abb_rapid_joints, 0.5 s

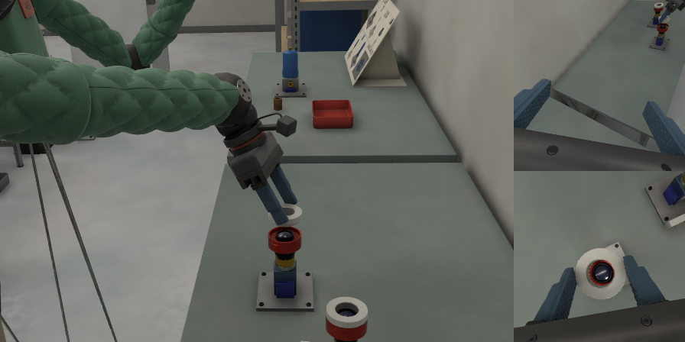R joints 40 90 -62 133 -135 69 85, 559 -526 176, 40 -24 -88, -51 -86 0, 56. L joints 36 33 -8 122 -94 86 -43, 700 180 461, 30 -82 -49, -92 -11 -38, 110. Torso joints 825. Camera 300 -1414 672, 21 88 -42, 97 -25 -3
T_ROB_R: MoveAbsJ [40.0,90.2,-62.1,132.7,-134.7,68.9,84.8], vmax, fine, tool0;
T_ROB_R: g_MoveTo 56.3;
T_ROB_L: MoveAbsJ [36.1,33.2,-8.3,121.8,-94.2,85.8,-43.2], vmax, fine, tool0;
T_ROB_L: g_MoveTo 110.0;
Set_torso [825.2];

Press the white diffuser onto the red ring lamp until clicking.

T_ROB_R: MoveAbsJ [40.1,90.0,-62.0,132.8,-134.8,69.2,84.8], vmax, fine, tool0;
T_ROB_R: g_MoveTo 46.5;
